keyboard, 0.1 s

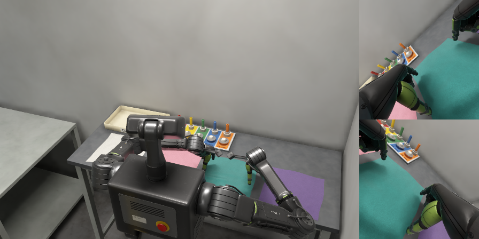R 268 1123 1163, 0 100 1, 21 -1 98, 65, tips 15 -8 124, 15 101 125, 7 44 74, -10 40 66, -21 39 60. L 85 1123 1232, 0 100 1, -47 1 -88, 65, tips 15 8 124, 15 -101 125, 7 -44 74, -10 -40 66, -21 -39 59. Base. Camera 1172, -3 57 82, 100 5 0

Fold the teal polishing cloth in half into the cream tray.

R> w1 x1 L> w2 x1
